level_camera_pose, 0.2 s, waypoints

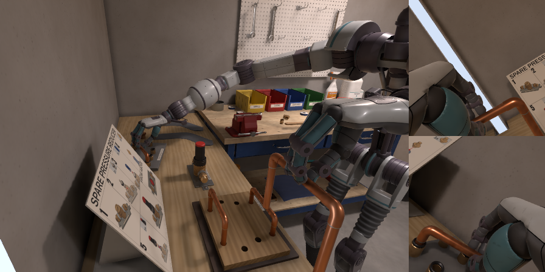R -287 465 938, -42 86 -28, -72 -50 -47, 8, tips 22 46 152, 33 74 154, 11 74 153. L 166 191 302, -48 87 -13, 83 50 23, 10, tips 21 -42 153, 33 -72 155, 8 -72 154. Base. Camera 1394, 1 40 92, 100 -3 0
R428616484458586472428450453008t500500500i500500500m500500500 L542548326452587487583550523010t500500500i500500500m500500500 B500500500

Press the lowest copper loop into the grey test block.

R428615484458586472428450453000t504532485i497483493m498483492 L541548325452587487583550523000t503479493i498512496m500508496
